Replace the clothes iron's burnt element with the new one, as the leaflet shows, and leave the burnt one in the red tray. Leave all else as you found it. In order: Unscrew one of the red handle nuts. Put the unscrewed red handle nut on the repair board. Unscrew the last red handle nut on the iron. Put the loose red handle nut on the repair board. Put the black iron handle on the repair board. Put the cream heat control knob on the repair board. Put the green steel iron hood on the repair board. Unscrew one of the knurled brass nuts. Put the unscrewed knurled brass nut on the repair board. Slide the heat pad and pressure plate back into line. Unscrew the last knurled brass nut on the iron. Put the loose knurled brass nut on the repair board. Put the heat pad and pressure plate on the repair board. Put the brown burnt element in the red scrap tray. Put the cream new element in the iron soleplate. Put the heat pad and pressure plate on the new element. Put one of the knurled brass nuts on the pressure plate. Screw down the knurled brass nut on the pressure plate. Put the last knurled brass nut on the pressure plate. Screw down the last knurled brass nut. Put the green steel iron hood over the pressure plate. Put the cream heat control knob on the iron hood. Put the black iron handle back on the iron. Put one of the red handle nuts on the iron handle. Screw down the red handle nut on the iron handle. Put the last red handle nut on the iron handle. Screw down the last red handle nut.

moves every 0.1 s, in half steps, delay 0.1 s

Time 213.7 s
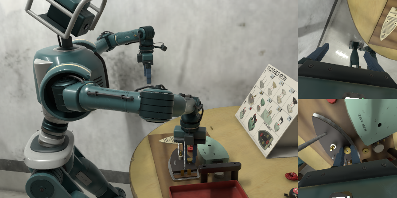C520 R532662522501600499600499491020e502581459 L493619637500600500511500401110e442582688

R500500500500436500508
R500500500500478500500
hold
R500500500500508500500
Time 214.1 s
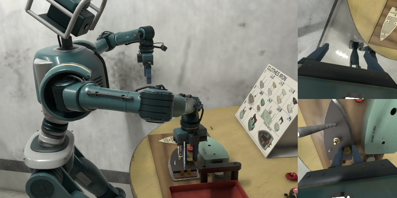C520 R532662522501600499595499530028e502581458 L493619637500600500511500401110e442582688

R500500500500546500500e500498500
R500500500500588500500
R500500500500606500500e500498500
R500500500501610502500
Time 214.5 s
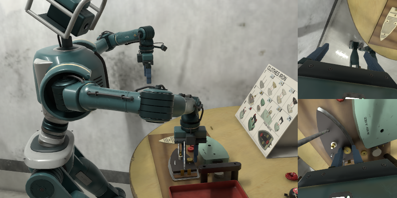C520 R532662522501600499599499486028e502581458 L493619637500600500511500401110e442582688

R500500500500612500500e500498500
R500500500500612500500
R501498502500610500500e500498500
R500500500500602500472
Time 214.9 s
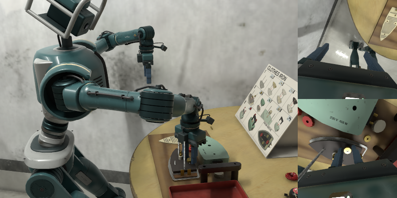C520 R532662522501600500556499417028e502581458 L493619637500600500511500401110e442581688

R500500500500564500500
hold
hold
R500500500500500500500
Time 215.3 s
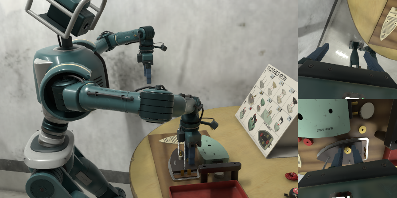C520 R532662522501600500520499402028e502582458 L493619637500600500511500401110e442582688

hold
hold
hold
R500500500500492500500
R500500500500454500500e500496500
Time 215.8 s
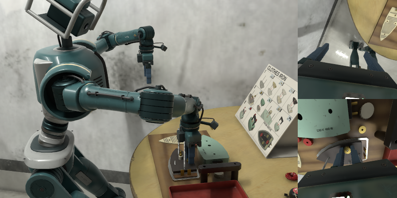C520 R533662522501600500520499402020e502582458 L493619637500600500511500401110e442582688

R500500500500412500500
R500500500500394500500e500498500
R500500500500390500500
R500500500500390500500e500498500
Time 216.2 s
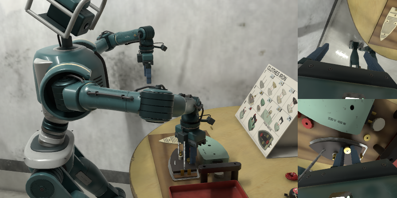C520 R532662522501600500568499427020e502581458 L493619637500600500511500401110e442581688

R500500500500390500500
R500500500500390500500
R500500500500398500500e499500498
R500500500500436500500
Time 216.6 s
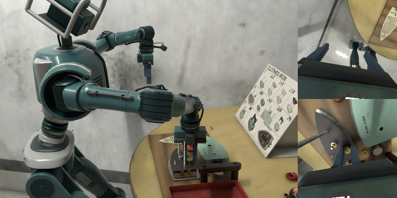C520 R532662522501600500600499501020e502582458 L493619637500600500511500401110e442581688

R502500499500476500500
hold
hold
R502500499500502500510
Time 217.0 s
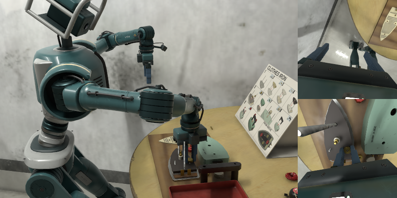C520 R532662522501600500595499530020e502581458 L493619637500600500511500401110e442582688

R500500500500502500508
R500500500
hold
R500500500500506500500
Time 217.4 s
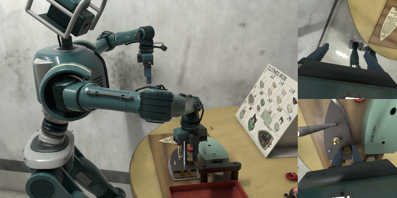C520 R533662522501600500596499530028e502581458 L493619637500600500511500401110e442582688

R500500500500546500500e500498500
R500500500500588500500
R500500500500606500500e500496500
R500502500500610500500
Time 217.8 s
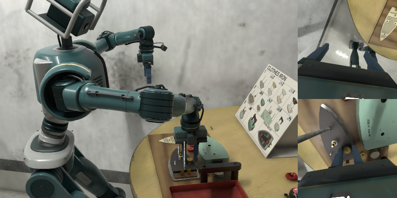C520 R533662522501600500600499496028e502581458 L493619637500600500511500401110e442581688

R500500500500610500500
R500500500500610500500e500498500
R500500500500610500500
R500500500500604500472
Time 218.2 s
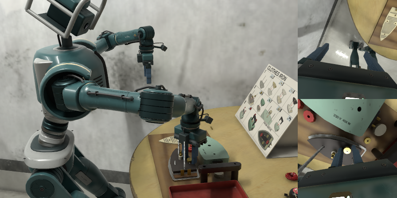C520 R533662522501600500564499423028e502581458 L493619637500600500511500401110e442581688

R500500500501566502500
hold
R500500500500502500500
R500500500500492500500e501492502
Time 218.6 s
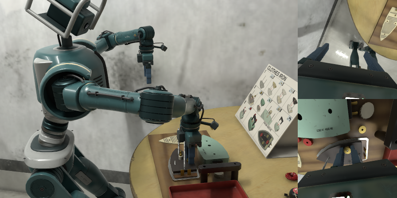C520 R533662522501600500520500402021e502582458 L493619637500600500511500401110e442581688

R500498500500454500500e501492502 Le502508499
R500498500500412500500
R500498500500392500500
R500498500502390499500e499498498
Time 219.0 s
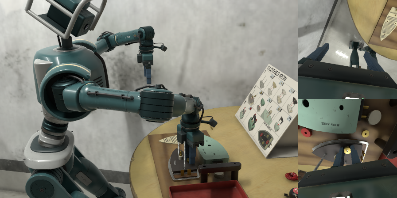C520 R532662522501600500552499414020e502581459 L493619637500600500511500401110e442582688

R500498500502390499500
R500498500500390500500e500498500
R500498500500390500500
R500500500500396500510e500498500
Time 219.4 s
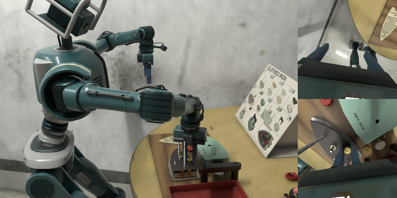C520 R532662522501600500598499481020e502581459 L493619637500600500511500401110e442582688

R500500500500434500508
hold
R500500500
R500500500500508500500
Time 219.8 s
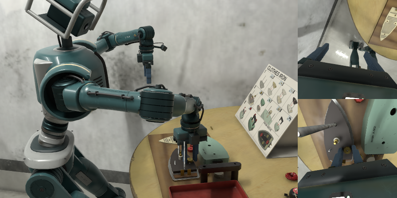C520 R533662522501600499595500530028e502581459 L493619637500600500511500401110e442582688

R500500500500546500500
R500500500500588500500e499498498
R500500500500608500500
R500500500500610500500e499498498
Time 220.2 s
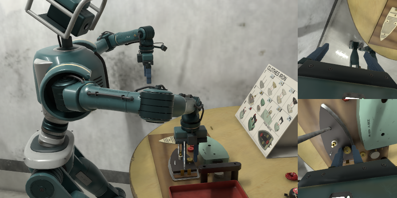C520 R533662522501600500600499496028e502581459 L493619637500600500511500401110e442582688

R500500500500610500500
R500500500500610500500e500500500
R500500500500610500500
R500500500500602500472e500498500
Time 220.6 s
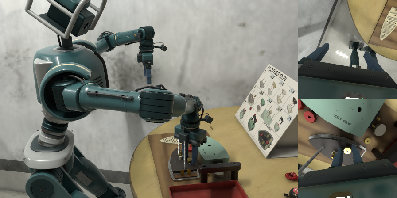C520 R533662522501600500564499423028e502581458 L493619637500600500511500401110e442582688

R500500500500564500500
R500500500500524500500
hold
R500500500501492502500
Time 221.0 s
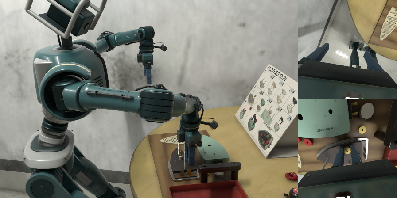C520 R533662522501600500520499402021e502581458 L493619637500600500511500401110e442582688

R500500500501452502500
R500498500500412500500e500498500
R500498500500394500500
R500498500500390500500e499498498
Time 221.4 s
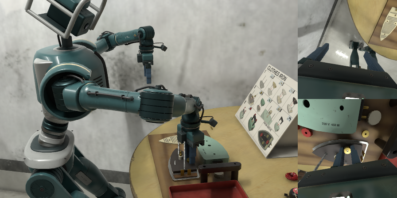C520 R533662522501600500552499414020e502581458 L493619637500600500511500401110e442582688

R500498500500388500500
R500498500500390500500e499496498
R500498500500390500500
R500498500500396500500e499498498
